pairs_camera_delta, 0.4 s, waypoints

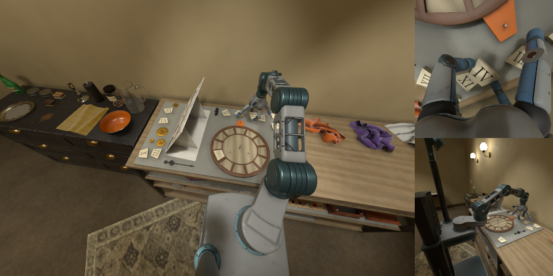R 314 -160 941, 1 57 82, -9 -82 57, 54, tips 0 -37 158, 110 0 149, 0 36 157, -110 0 149. Base. Head 10 55. Camera 1557, 0 -57 -82

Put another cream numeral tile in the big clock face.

position x=-6 y=+77 z=-61 rotation rx=-0.4 ry=-22.4 rz=-32.1 grip=-14 thumb thumb_x=+0 thumb_y=+6 thumb_z=-1 index index_x=-5 index_y=+0 index_z=+3 middle middle_x=+0 middle_y=-8 middle_z=-3 ring ring_x=+5 ring_y=+0 ring_z=+3 | base forward=+0 left=+0 turn_left=+0.0 | head pan=-0.5 tilt=-0.1
